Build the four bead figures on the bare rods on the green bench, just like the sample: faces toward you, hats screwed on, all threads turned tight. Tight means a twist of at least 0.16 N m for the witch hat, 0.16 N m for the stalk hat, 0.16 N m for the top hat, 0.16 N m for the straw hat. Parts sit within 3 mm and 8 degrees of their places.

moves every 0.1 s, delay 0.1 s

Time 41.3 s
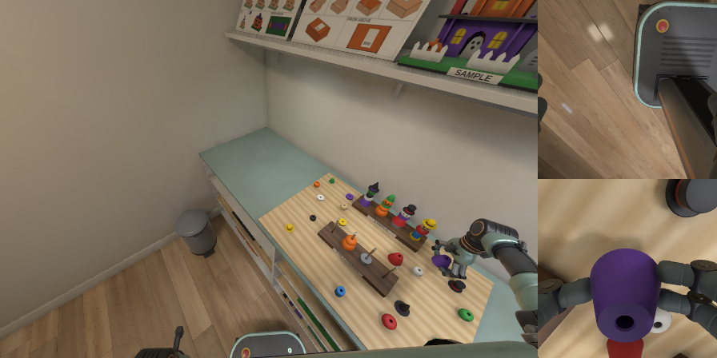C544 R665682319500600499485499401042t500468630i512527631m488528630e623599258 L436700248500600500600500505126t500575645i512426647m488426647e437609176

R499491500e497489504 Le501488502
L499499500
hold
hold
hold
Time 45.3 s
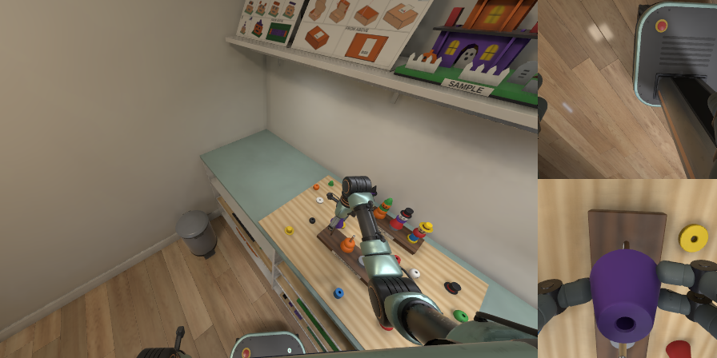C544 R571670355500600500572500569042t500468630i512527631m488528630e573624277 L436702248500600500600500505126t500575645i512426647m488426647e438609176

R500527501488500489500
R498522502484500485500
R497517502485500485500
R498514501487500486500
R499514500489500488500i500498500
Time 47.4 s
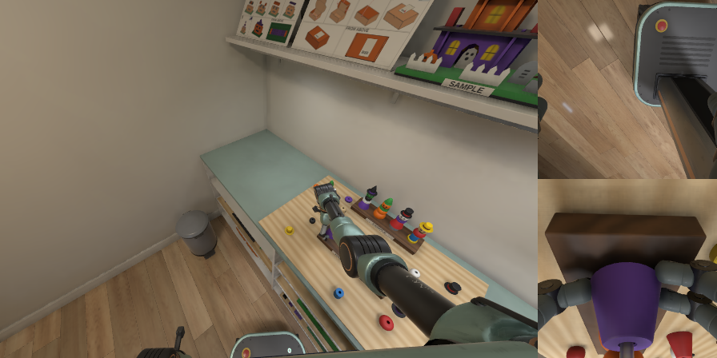C544 R571693355528591471572500569042t500468630i512527631m488528631e557611298 L436702248500600500600500505126t500575645i512426647m488426647e438609176

R501498499t500498503i500503499m500503500
R501497499t500498505i500504500m500504500
R500495499t500496508i500507505m500507505
R502486499500499501500t500492511i500508511m500508510
R505475499501497502500t500495506
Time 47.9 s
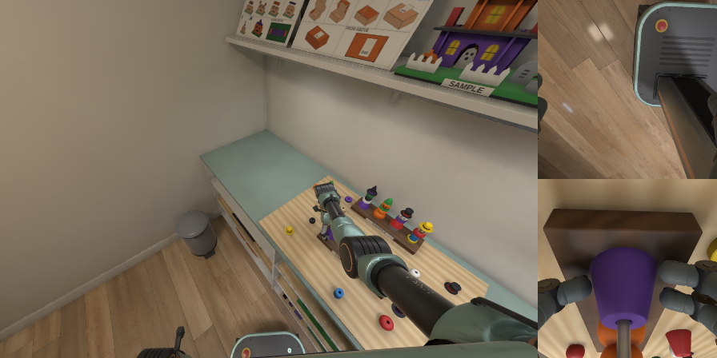C544 R571691355528591471572500569051t500464635i512531632m488532632e557611297 L436702248500600500600500505126t500575645i512426647m488426647e438609176

R511463499503495503500i500505506m500505506
R517455498504493504500t500497501i500504503
R520452497507491504500
R520453497510490503500t500500499
R527458493512490502500t500503498
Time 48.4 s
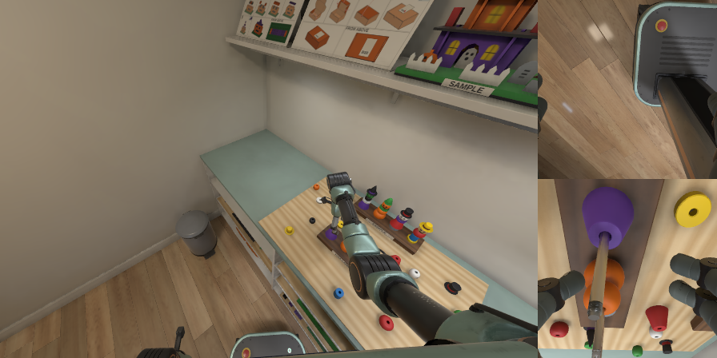C544 R578672355525595481564499576067t500457643i512541642m488541642e564619287 L436702248500600500600500505126t500575645i512426647m488426647e438609176

R537466487512489502500t500502498
R542486481505491504500t500499500
R544507477496493507500t500499500
R544522475493493508500
R542528474496492508500
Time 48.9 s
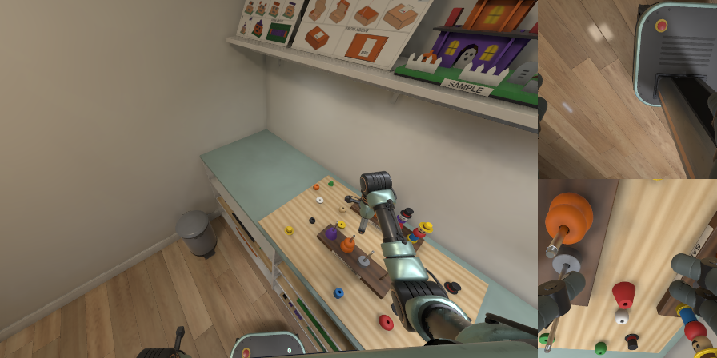C544 R597661349520598496551493586066t500458641i512541642m488541642e587621274 L436702248500600500600500505126t500575645i512426647m488426647e438609177

R541528474500492507500
R540528473502492507500
R540529473503491507500
R539529474503491507500
R535525477503492506500
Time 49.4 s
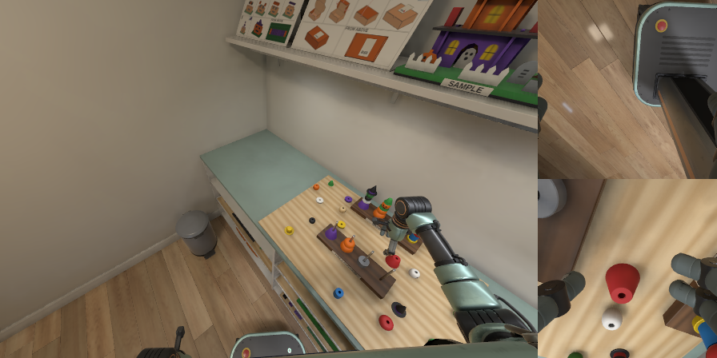C544 R619677335507600496537501593066t500458641i512541642m488541642e609613258 L436702248500600500600500505126t500575645i512426647m488426647e438609177

R527519483502494504500
R517511489501497502500
R506504495501499501500
hold
hold
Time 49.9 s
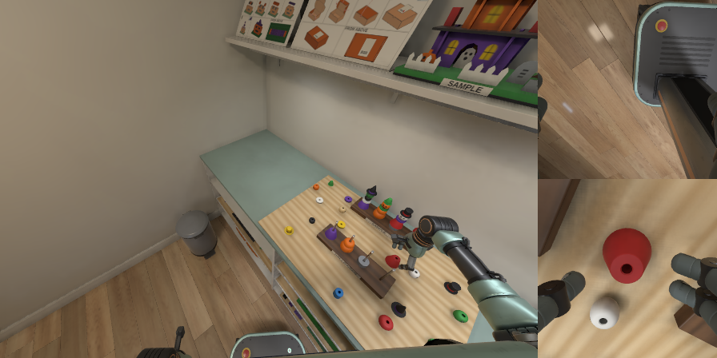C544 R632686327500600500528500596066t500458641i512541642m488541642e616607251 L436702248500600500600500505126t500575645i512426647m488426647e437609176

hold
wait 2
R497499500
hold
hold
R499501499i500499499m500499499
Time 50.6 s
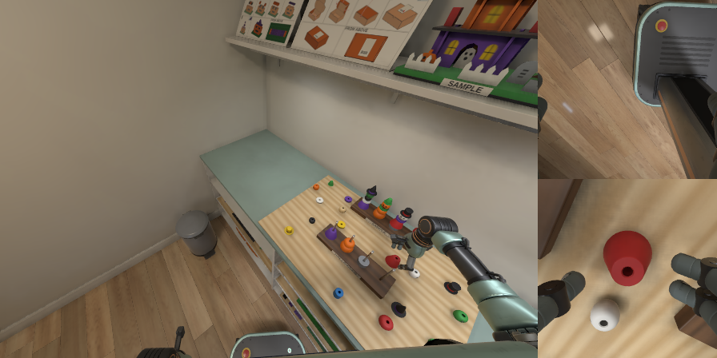C544 R631686327500600500528500596066t500458641i512541642m488541642e616608251 L436702248500600500600500505126t500575645i512426647m488426647e438609176

R500513499t500505494i500495493m500495493
R500526499501500499500t500504498i500498500m500498500
R500527500t500505499i500497500m500497500
R499521500t500501497i500498497m500499497
R499515500t500500501i500499499m500499499
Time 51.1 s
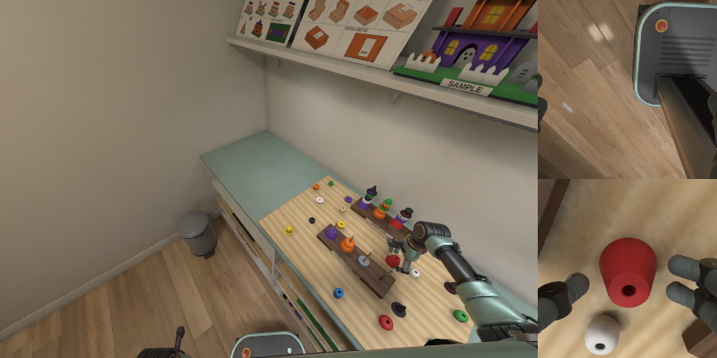C544 R631695327500600501528499596058t500462638i512538640m488538640e612612253 L436702248500600500600500505126t500575645i512426647m488426647e438609177

R499509499t500501502i500498499m500497499
R499505499t500500498i500500498m500500498
Rt500500501i500499499m500499499
R500505501501500500500t500502500i500498499m500498499
Rt500499499i500501499m500501499
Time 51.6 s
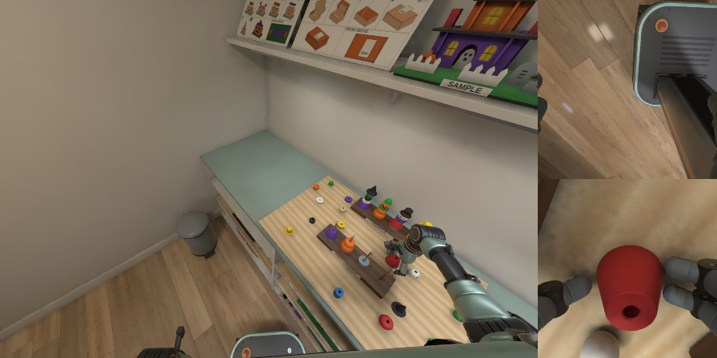C544 R632699327501600500528500596054t500464636i512535637m488535637e610614256 L436702249500600500600500505126t500575645i512426647m488426647e438609177

hold
R500503501t500499499
Rt500502498i500497495m500497495
R500504500t500505495i500496495m500496495
R500505500t500506496i500496496m500496496
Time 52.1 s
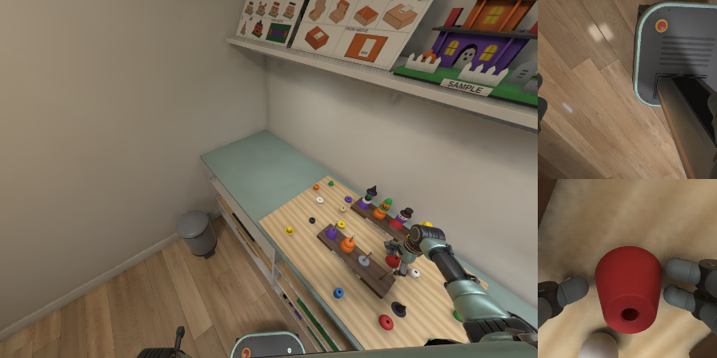C544 R632700327500600500528499596055t500462634i512534635m488534635e610614256 L436702248500600500600500505126t500575645i512426647m488426647e438609177

R500504501i500496498m500496498
Rm500496499
Rt500503500i500495500m500495500
Rt500499502i500495500m500495500
Rt500500501i500499500m500499500
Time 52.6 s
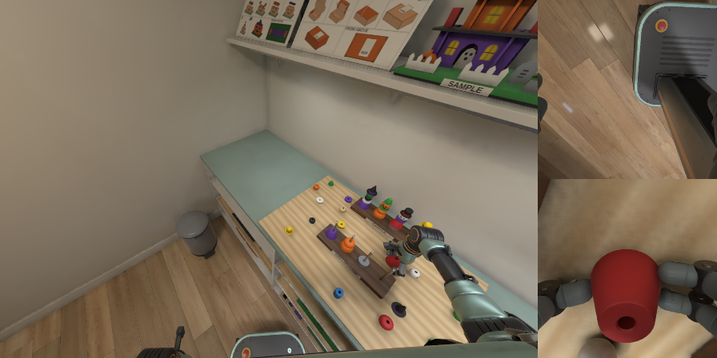C544 R632701327501600501528499596044t500467629i512528631m488528631e609614256 L436702248500600500600500505126t500575645i512426647m488426647e438609177

Rt500504500i500498499m500498499
R499499499t500507499i500497498m500496498
R497488500500500500500i500496498
R493474502499500501500t500506498i500495499m500495498
R483464504499499500500
R471459505499498500500
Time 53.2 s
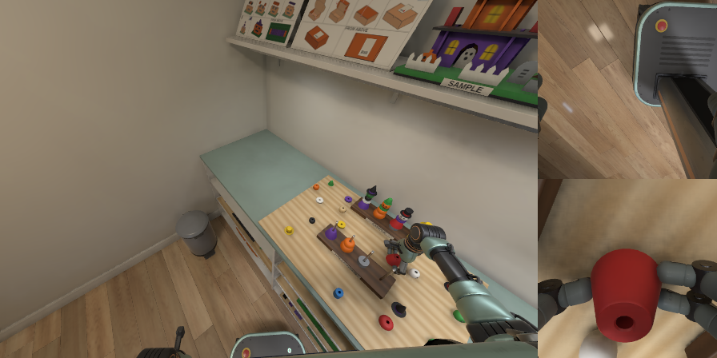C544 R630696327500600500528500596042t500468630i512528630m488527630e611613254 L436702248500600500600500505126t500575645i512426647m488426647e437609176

R466457506500497500500i500496499
R466459507500497500500
R466460506t500505498
R464460504500498501500
R462464496500497501500m500496499
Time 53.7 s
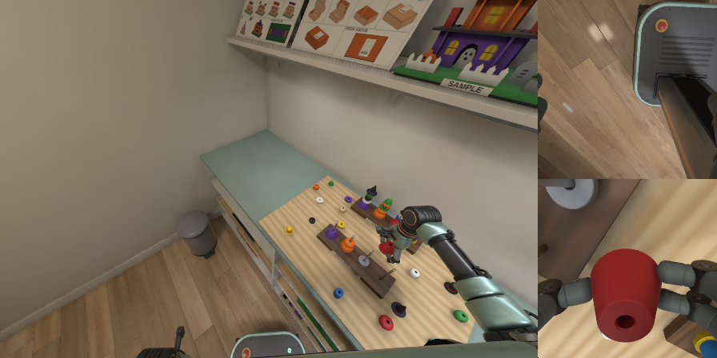C544 R613674331501600500524500597042t500468630i512528630m488527630e614610251 L436702248500600500600500505126t500575645i512426647m488426647e438609177

R462469488499497500500
R469482483499498500500
R476493483
R487499489
R496500496
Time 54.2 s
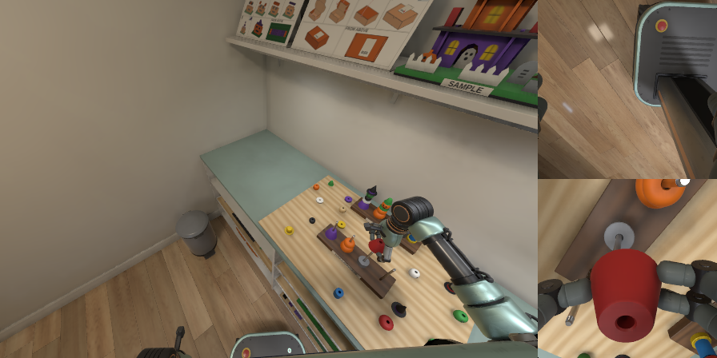C544 R596662325501600500520500598042t500468630i512528630m488527631e614611248 L436702248500600500600500505126t500575645i512426647m488426647e438609177

hold
hold
hold
hold
R499503499
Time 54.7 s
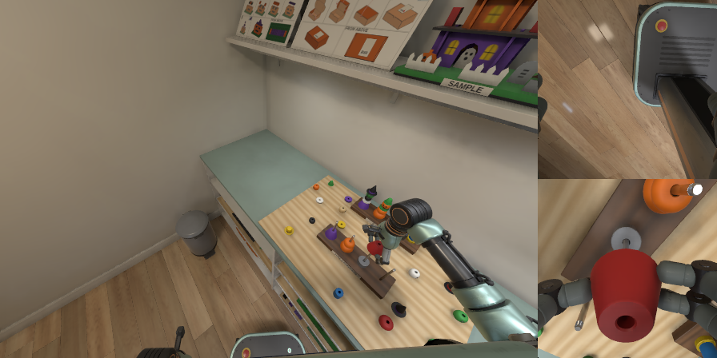C544 R595662324500600500520500598042t500468630i512528630m488527631e614611247 L436702248500600500600500505126t500575645i512426647m488426647e438609176

R498507499
R499508499
R500507499
R499508499
R499510499
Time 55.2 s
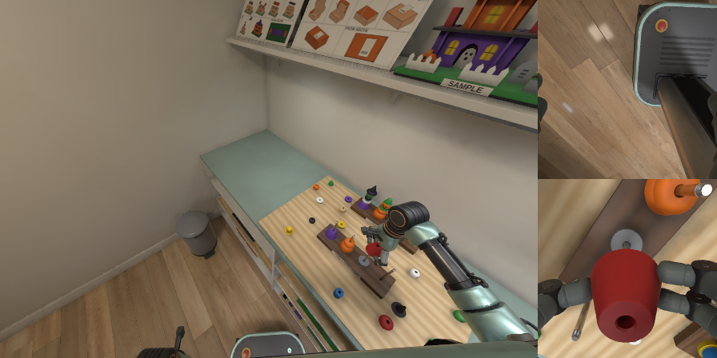C544 R595665324500600500520500598042t500468630i512528630m488527631e612612247 L436702248500600500600500505126t500575645i512426647m488426647e438609176

R499516500
R499522500
R499525500
R499525500
R499525500
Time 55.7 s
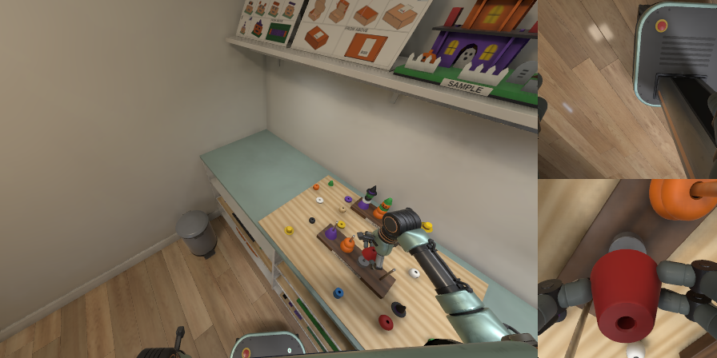C544 R595675324500600500520500598042t500468630i512528630m488527631e607617246 L436702248500600500600500505126t500575645i512426647m488426647e438609177

R499523500
R499517500
R499511500
R499505500
hold
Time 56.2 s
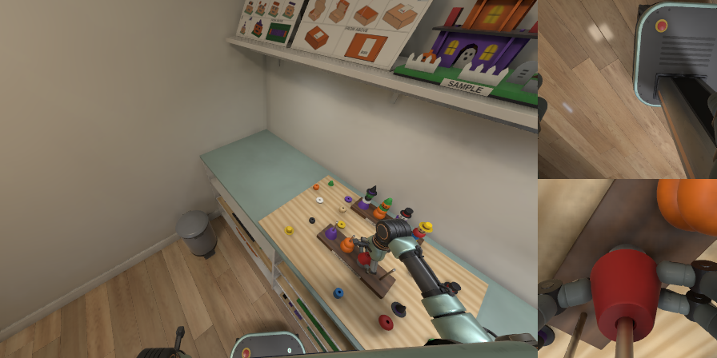C544 R595686324500600500520500598042t500468630i512528630m488527631e601621245 L436702248500600500600500505126t500575645i512426647m488426647e438609177

hold
Rt500504499i500497500m500497499
R499498500t500501500i500499500m500499500
R499497500t500499500i500501500m500501500
Rt500498500i500502500m500502500
Rt500497501i500503500m500503500
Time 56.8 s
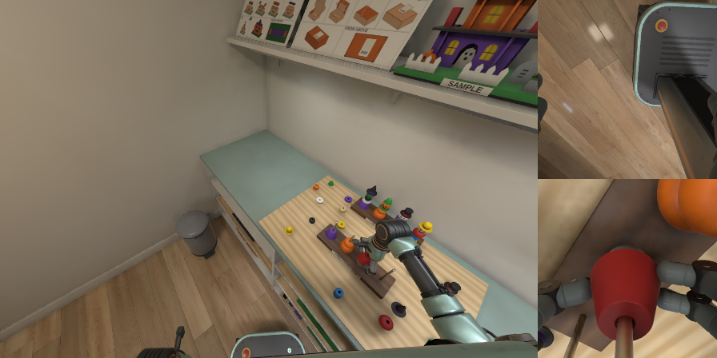C544 R595686324500600500520500598044t500467630i512529631m488528631e601621245 L436702248500600500600500505126t500575645i512426647m488426647e438609177

R499496499t500496503i500505502m500504501
R499490499t500494508i500508510m500509510
R500485499t500493510
R500488499
Rt500496505i500504504m500504504
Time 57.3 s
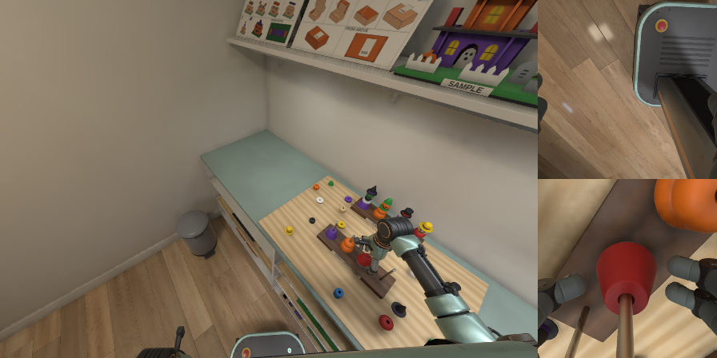C544 R595682324500600500520500598062t500459639i512538640m488538640e603620245 L436702248500600500600500505126t500575645i512426647m488426647e438609177

Rt500500501m500503502
Rt500500501
Rt500502499
Rt500497501i500504502m500505502
Rt500485505i500514505m500513505
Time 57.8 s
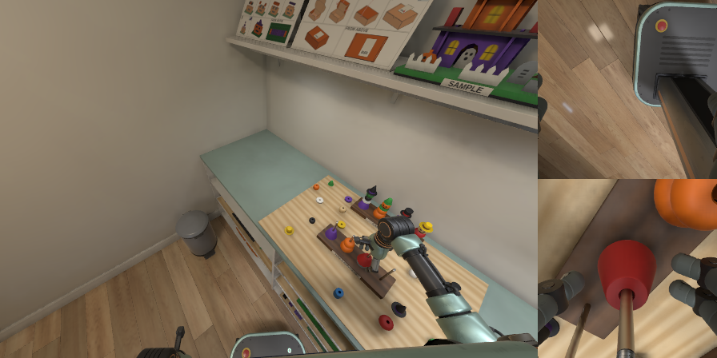C544 R595682324500600500520500598067t500458642i512542643m488541643e603620245 L436702248500600500600500505126t500575645i512426647m488426647e438609176

Rt500475505i500523505m500523505
Rt500474502i500522503m500522503
Rt500484499i500518499m500519499
Rt500492498
Rt500495499
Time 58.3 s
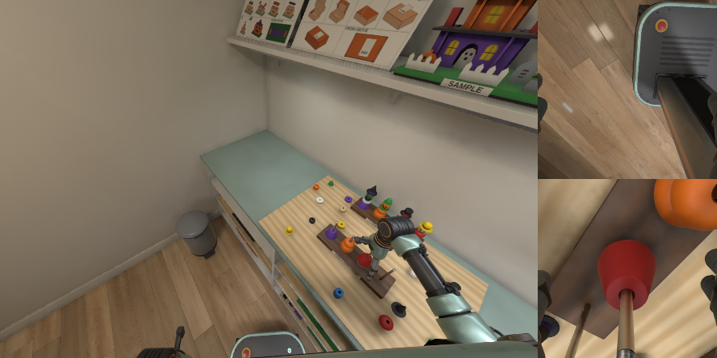C544 R595682324500600500520500598126t500428646i512571647m488571647e603620245 L436702248500600500600500505126t500575645i512426647m488426647e438609177

Rt500497499
R500497500t500505500i500496500m500496500
R500487500t500513500i500488500m500488500
R502474500t500512500m500488500
R509462499500501500500t500510499i500490499m500489499
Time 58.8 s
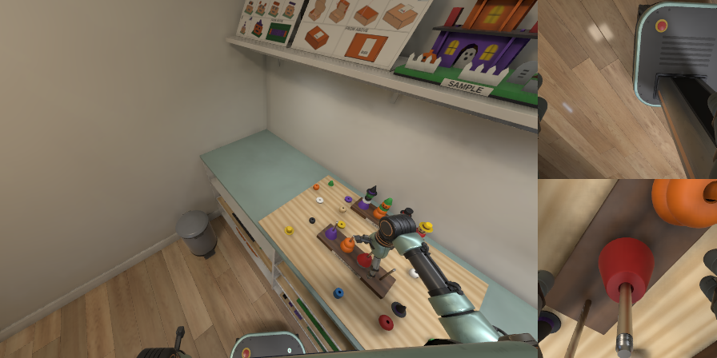C544 R595678324500600500520500598114t500434646i512565647m488565647e604619245 L436702248500600500600500505126t500575645i512426647m488426647e438609176

R517456499500504500500t500507500i500489500m500489500
R527461498500507500500t500505500i500489500m500488500
R535468498500509501500t500505500i500488500m500488500
R543475498500511501500t500506500i500489500m500488500
R544482498500511500500t500508500i500489500m500490500
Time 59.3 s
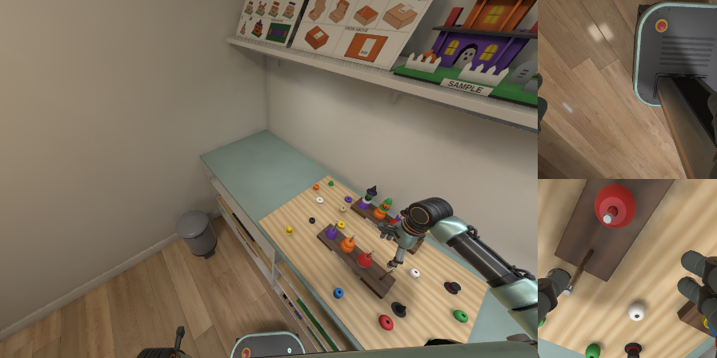C544 R609659323500600500531500595086t500444646i512548647m488547647e625598246 L436702248500600500600500505126t500575645i512426647m488426647e438609177

R538487498500508500500t500509500i500495500m500495500
R528492499500506500500t500509500i500496500m500496500
R515496500t500509500m500498500
R504498500t500499500i500497500m500497500
Rt500503499i500494499m500494499
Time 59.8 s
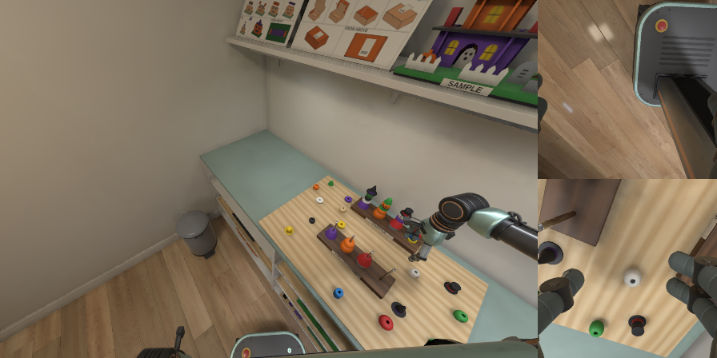C544 R624654323500600500542500591066t500457646i512540647m488539647e636572248 L436702248500600500600500505126t500575645i512426647m488426647e437609176

Rt500501500i500499500m500499500
Rt500506500i500498500m500498500 B501501501
Rt500501500i500501500m500502500 B508504511
Rt500501500i500502500m500502500 B522509528
B536516545
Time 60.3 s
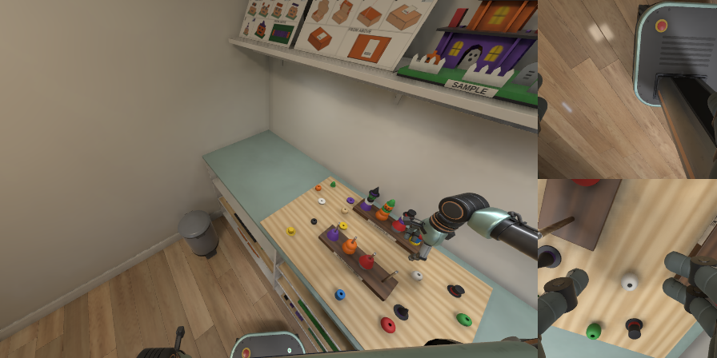C544 R624654324500600501542500591061t500459646i512537646m488537646e636572248 L435701249499600501600500505126t500575645i512426647m488426647e436609178

B544520554
B546522558
B540518550
B529513537
B514506519
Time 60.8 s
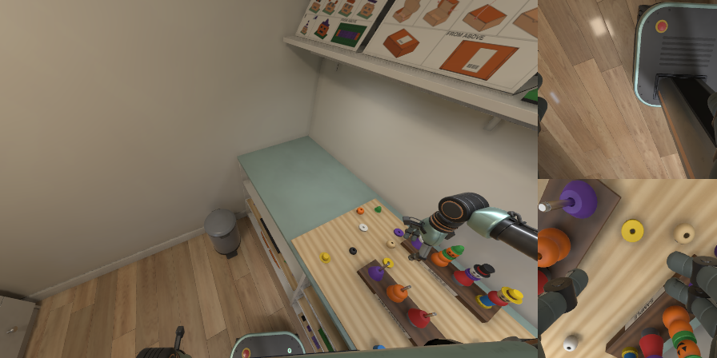C545 R625654322500600499541501591062t500459646i512539646m488538646e638572241 L436702246500600499600500505126t500575645i512426647m488426647e438609172

B508501512
B518498522
B535497539
B548497552
B553497557
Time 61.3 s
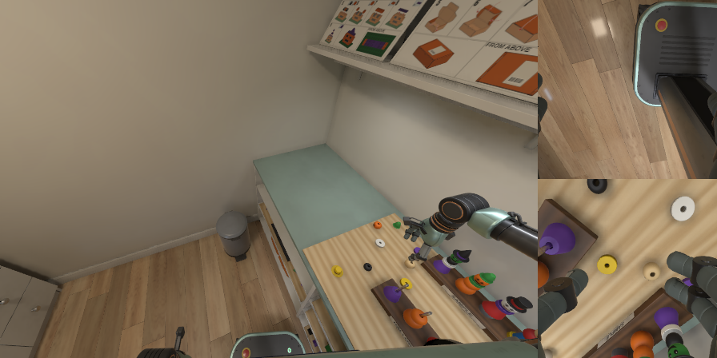C543 R624654325500600501541499591062t500459646i512539646m488538646e635572249 L435702251500600501600500505126t500575645i512426647m488426647e436609181

B551498554
B541498543
B523499526
hold
hold
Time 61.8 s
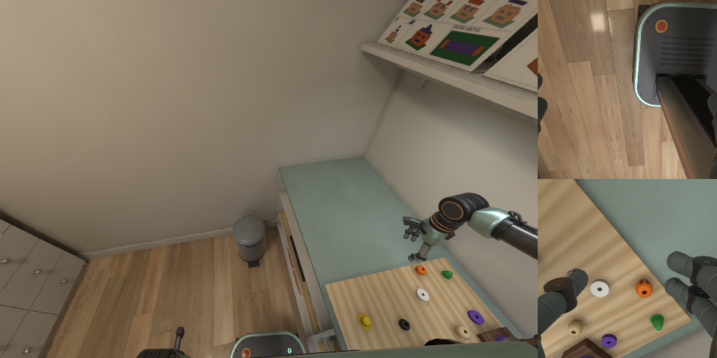C545 R624655321500600499542501591062t500459646i512539646m488538646e636571243 L436701246500600499600500505126t500575645i512426647m488426647e437608172

hold
hold
hold
hold
hold
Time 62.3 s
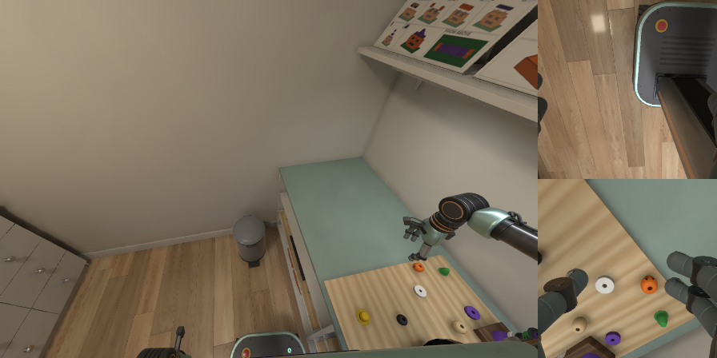C544 R624654323500600500542500591062t500459646i512539646m488538646e636572248 L436702248500600500600500505126t500575645i512426647m488426647e437609176

hold
hold
hold
R510505492496504499500
R522513485491508499500
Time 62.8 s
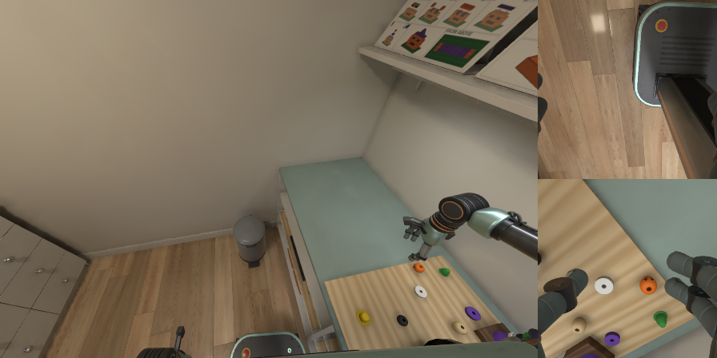C544 R625654323500600499542500591062t500459646i512539646m488538646e636572249 L436702248500600500600500505126t500575645i512426647m488426647e438609177

R532520477491512500500
R538523471494515500500
R542524468495516500500
R542524469496515500500
R541524469498515499500
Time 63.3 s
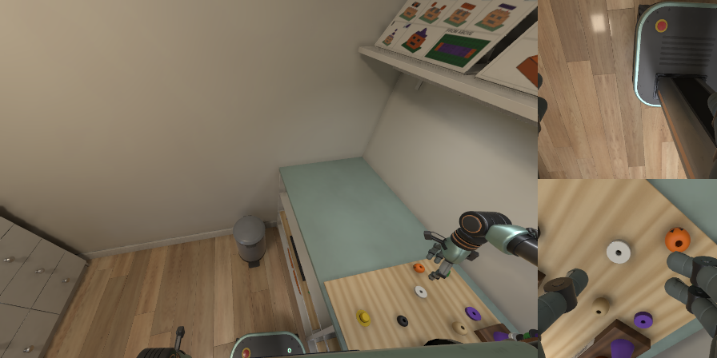C544 R645667309497599486563512576062t500459646i512539646m488538646e635574246 L436702248500600500600500505126t500575645i512426647m488426647e437609177

R540524468501515498500
R541524468505515497500
R542524468509515497500
R542524468509515496500
R541523469507515496500
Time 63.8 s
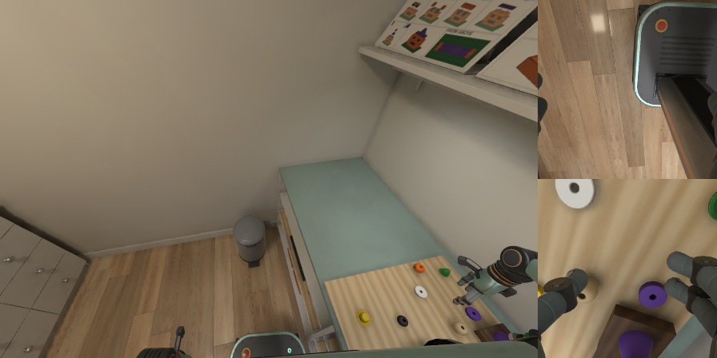C544 R668680292497600495583505556062t500459646i512539646m488538646e636573242 L436702248500600500600500505126t500575645i512426647m488426647e437609177

R533520474504513497500
R524514481502509499500
R512508490
R502502497500501499500
hold
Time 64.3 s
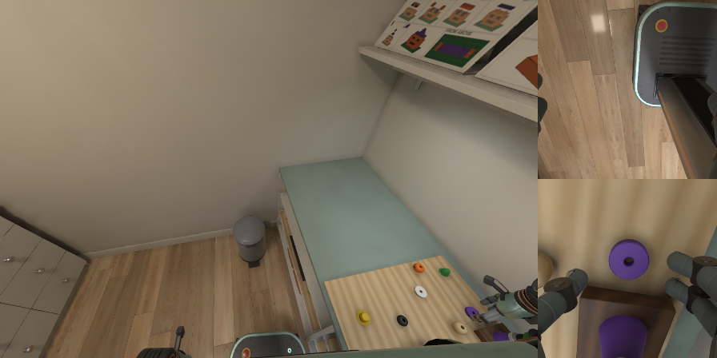C544 R681689282499600501591500541062t500459646i512539646m488538646e631585239 L435702248500600500600500505126t500575645i512426647m488426647e437609177

R499498500
hold
hold
hold
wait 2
R499499501
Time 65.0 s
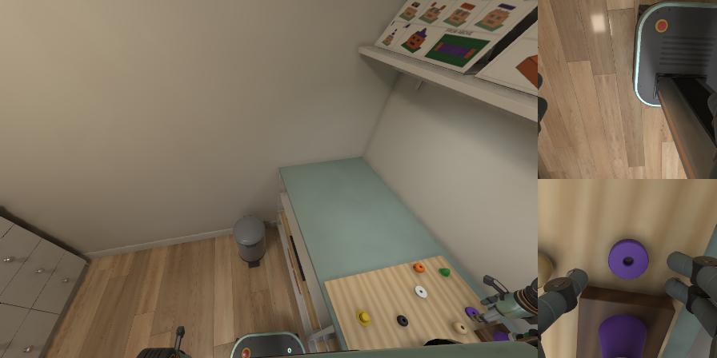C544 R681689282500600500591500541062t500459646i512539646m488538646e632585239 L435702248500600500600500505126t500575645i512426647m488426647e437609177

hold
hold
hold
R499507499t500508500i500492500m500492500
R500516498t500512500i500488500m500488500
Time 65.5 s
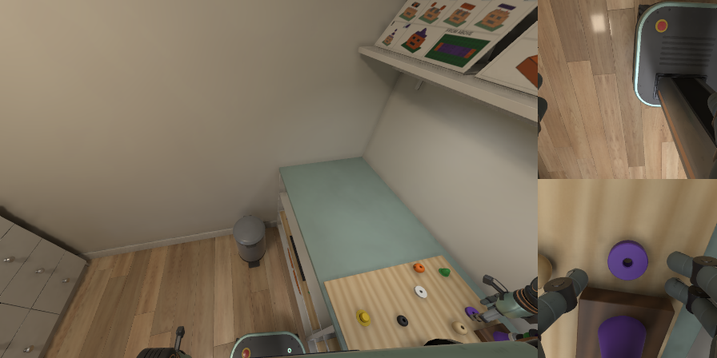C544 R681689282500600500591500541062t500459646i512539646m488538646e632585239 L435702248500600500600500505126t500575645i512426647m488426647e437609177

R499519499t500512500i500488500m500488500
R499514501499500500500t500512500i500489500m500489500
R498508501t500507498i500495499m500495499
R499502500t500503500i500498500m500498500
Rt500507498i500495499m500495499
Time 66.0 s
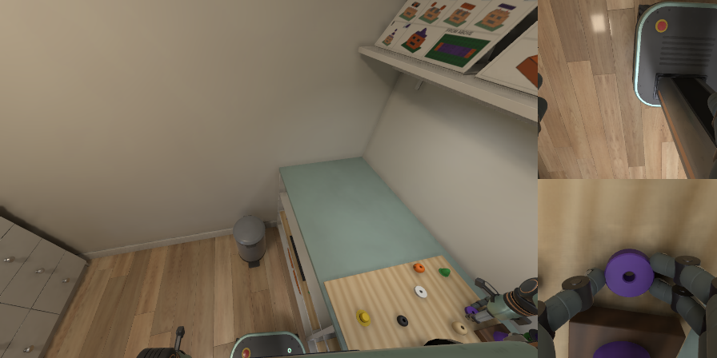C544 R681697282500600500591500541034t500474645i512525646m488525646e627595244 L435702248500600500600500505126t500575645i512426647m488426647e437609176

Rt500515495i500489497m500489497
Rt500523491i500482494m500483494
Rt500521492i500483495m500484495
R499499500t500519493m500487496
Rt500516495i500485496m500491498
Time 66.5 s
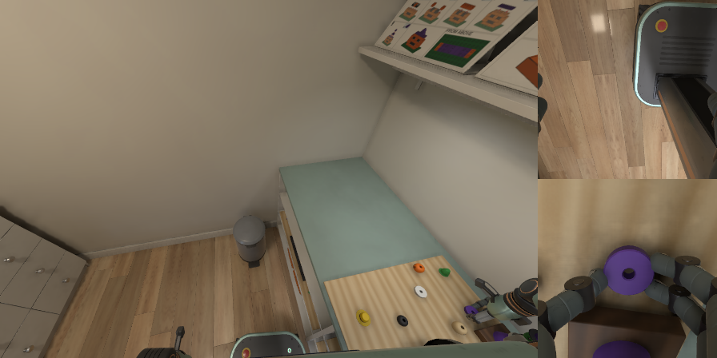C544 R682697282500600500591500541029t500477645i512525646m488521645e627595244 L435702248500600500600500505126t500575645i512426647m488426647e437609177

R499497500t500511497i500488497m500494499
R496487502501499500500i500489497
R491476506501497500500
R478473514500491500500t500511497m500495499
R465474522499485500500
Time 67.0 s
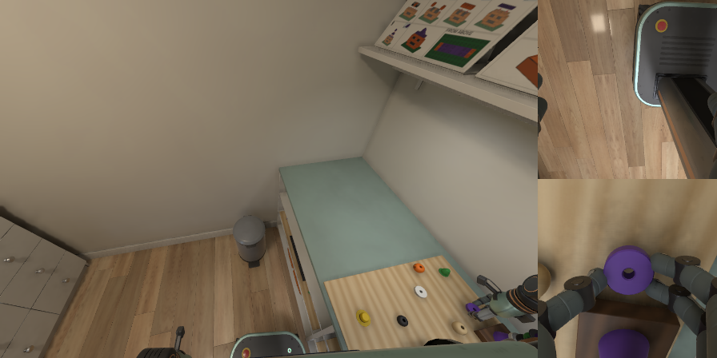C544 R679691284500600500590500545030t500476645i512525646m488522646e630589240 L435702248500600500600500505126t500575645i512426647m488426647e437609177

R456476526497481501500t500510497i500490497
R455477528495480503500t500511496i500489497m500494498
R457477529494481504500t500513496i500488497m500493498
R457476529494481503500
R457476528496481502500t500509498i500490498m500496499
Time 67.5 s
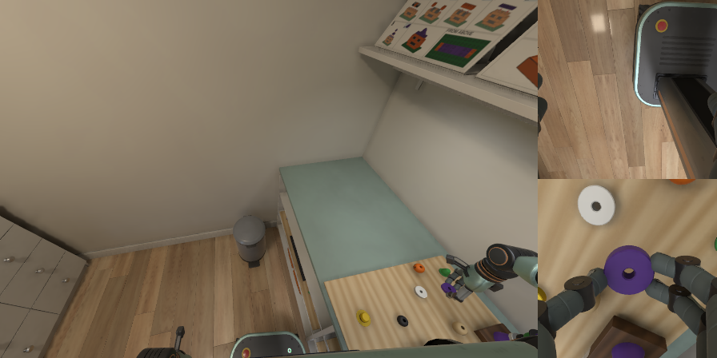C544 R659680296498600493571506570030t500476645i512525646m488522646e636572242 L436702248500600500600500505126t500575645i512426647m488426647e437609176

R457476527499480501500
R456477527500480501500i500490497
R456477527500481501500t500509497
R457477527503481501500i500491497
R458477526506481501500t500508497m500497499
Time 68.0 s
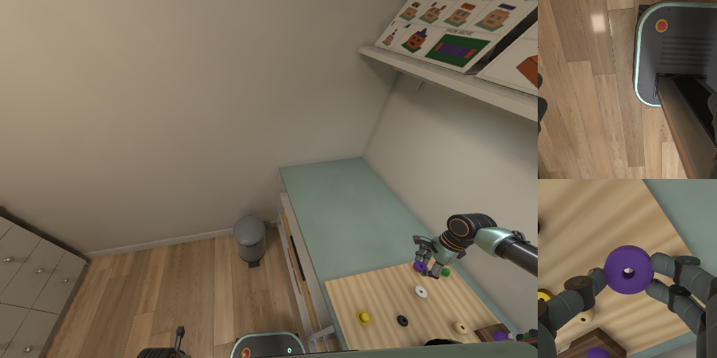C544 R633666313500600490538509592030t500476645i512525646m488522646e635577245 L436702248500600500600500505126t500575645i512426647m488426647e437609177

R458477525507481501500i500491498
R457478525506481501500m500496499
R464481521504484501500t500510497i500490497
R473485517501488501500i500489497m500495499
R484491510500493500500
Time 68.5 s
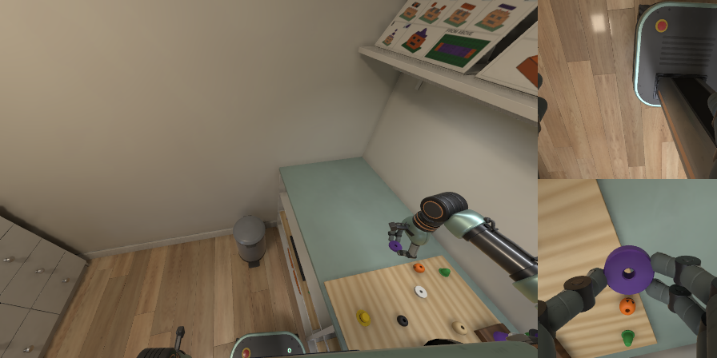C544 R613655326500600500505500600030t500476645i512525646m488522646e630589248 L436702248500600500600500505126t500575645i512426647m488426647e438609177

hold
hold
hold
hold
hold
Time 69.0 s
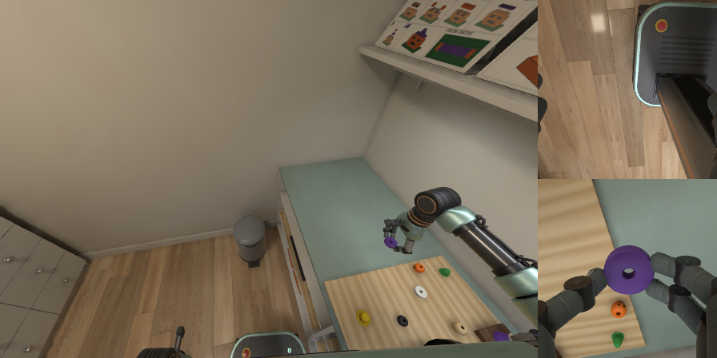C544 R610654327500600500502500600030t500476645i512525646m488522646e626595250 L436702248500600500600500505126t500575645i512426647m488426647e438609177

R499500499
hold
hold
R500499499
hold
hold
